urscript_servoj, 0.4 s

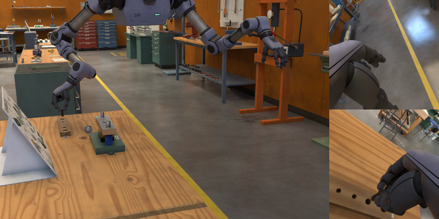R joints -47 36 115 -2 -90 135, 121 -517 91, 0 0 -100, -38 -93 0, 10, tips 15 34 124, 22 59 125, 5 59 125, -12 41 58, -27 38 53. L joints 26 26 93 25 -82 1, 593 424 293, 0 0 -100, -100 0 0, 96, tips 15 12 123, 26 -105 124, 5 -106 125, -16 -106 122, -40 -102 103. Torso joints 686. Base. Camera 2068 -1019 571, -85 47 -25, 49 87 -1
servoj([-0.8173, 0.6294, 2.0076, -0.0291, -1.5659, 2.3494]) # right
rq_move(229) # right
set_thumb([0.015, 0.034, 0.124]) # right
set_index([0.022, 0.059, 0.125]) # right
set_middle([0.005, 0.059, 0.125]) # right
set_ring([-0.012, 0.041, 0.058]) # right
set_little([-0.027, 0.038, 0.053]) # right
servoj([0.4523, 0.4464, 1.6261, 0.4427, -1.4274, 0.0241]) # left
rq_move(0) # left
set_thumb([0.015, 0.012, 0.123]) # left
set_index([0.026, -0.105, 0.124]) # left
set_middle([0.005, -0.106, 0.125]) # left
set_ring([-0.016, -0.106, 0.122]) # left
set_little([-0.040, -0.102, 0.103]) # left
set_torso([0.686])
set_base([0.000, 0.000, 0.0000])

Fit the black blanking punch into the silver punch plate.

servoj([-0.7999, 0.6241, 2.0109, -0.0295, -1.5820, 2.3337]) # right
rq_move(255) # right
set_thumb([0.016, 0.045, 0.120]) # right
set_index([0.021, 0.054, 0.123]) # right
set_middle([0.005, 0.054, 0.123]) # right
set_ring([-0.012, 0.042, 0.056]) # right
set_little([-0.027, 0.040, 0.051]) # right
